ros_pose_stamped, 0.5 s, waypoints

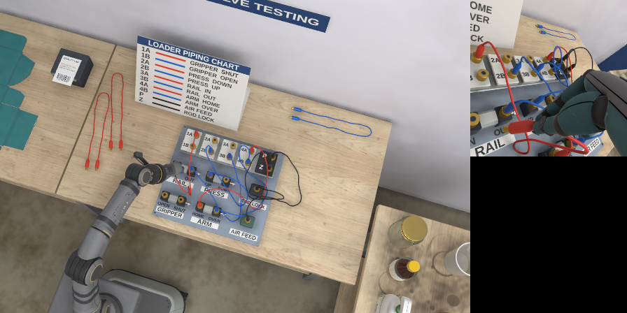R 586 -105 176, 8 5 -100, 56 -83 0, 0, tips 11 34 106, 14 43 105, 5 37 56. Base. Camera 178 -419 1957, 28 7 -96, 30 -95 2
pose: {position: {x: 0.5860, y: -0.1047, z: 0.1757}, orientation: {x: -0.954, y: -0.295, z: -0.047, w: 0.013}}
gripper: {position: 0.0000}
thumb: {thumb_x: 0.0110, thumb_y: 0.0342, thumb_z: 0.1057}
index: {index_x: 0.0139, index_y: 0.0431, index_z: 0.1055}
middle: {middle_x: 0.0052, middle_y: 0.0371, middle_z: 0.0561}
base: {forward: 0.0000, left: 0.0000, turn_left: 0.000}

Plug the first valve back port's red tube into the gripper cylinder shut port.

pose: {position: {x: 0.5131, y: -0.1549, z: 0.1218}, orientation: {x: -0.952, y: -0.264, z: 0.150, w: -0.042}}
thumb: {thumb_x: 0.0131, thumb_y: 0.0449, thumb_z: 0.1027}
index: {index_x: 0.0156, index_y: 0.0338, index_z: 0.1020}
middle: {middle_x: 0.0052, middle_y: 0.0371, middle_z: 0.0558}
base: {forward: -0.0001, left: -0.0002, turn_left: 0.000}
